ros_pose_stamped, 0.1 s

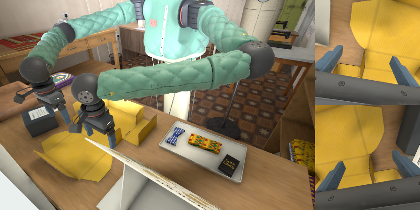R 894 84 953, -2 5 -100, 17 -98 -6, 99. L 852 318 954, 1 -6 -100, 18 -98 6, 99. Base. Camera 1024 727 1390, -62 -52 -59, -65 76 0
right_pose: {position: {x: 0.8939, y: 0.0843, z: 0.9530}, orientation: {x: -0.996, y: -0.088, z: 0.006, w: 0.027}}
right_gripper: {position: 0.0990}
left_pose: {position: {x: 0.8516, y: 0.3183, z: 0.9545}, orientation: {x: 0.996, y: 0.088, z: 0.001, w: 0.028}}
left_gripper: {position: 0.0993}
base: {forward: 0.0000, left: 0.0000, turn_left: 0.000}

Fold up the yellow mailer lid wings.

right_pose: {position: {x: 0.9457, y: 0.0987, z: 0.9430}, orientation: {x: -0.996, y: -0.088, z: 0.004, w: 0.029}}
right_gripper: {position: 0.1100}
left_pose: {position: {x: 0.9055, y: 0.3232, z: 0.9443}, orientation: {x: 0.996, y: 0.088, z: 0.004, w: 0.026}}
left_gripper: {position: 0.1100}
base: {forward: 0.0001, left: 0.0000, turn_left: 0.000}
